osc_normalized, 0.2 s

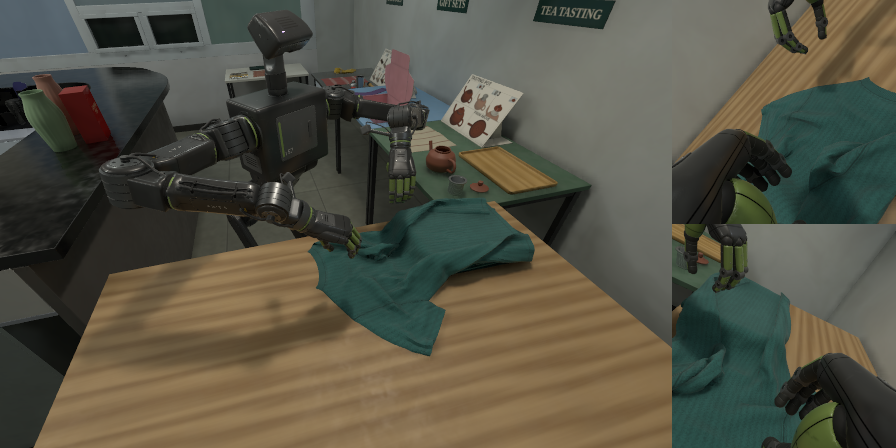R 466 -206 978, -3 22 -97, 69 71 14, 30, tips 15 24 124, 20 69 125, 4 69 125, -13 70 121, -28 72 109. L 437 67 983, 1 1 -100, -63 78 0, 43, tips 15 -18 124, 21 -76 125, 4 -76 125, -12 -76 122, -27 -78 109. Base. Camera 841 -605 1488, -54 56 -63, 73 68 -3

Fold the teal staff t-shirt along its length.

[0.000, 0.000, 0.000, 0.000, 0.000, 0.000, 0.38, 0.000, 0.000, 0.000, 0.000, 0.000, 0.000, 0.000, 0.000, 0.000, 0.000, 0.000, 0.000, 0.000, 0.000, 0.000, -0.023, -0.088, -0.067, 0.000, 0.000, 0.000, 0.15, 0.000, 0.004, 0.000, 0.000, -0.002, 0.000, 0.006, -0.008, 0.000, 0.000, 0.006, 0.000, 0.000, 0.019, 0.000, 0.000, 0.000, 0.000]
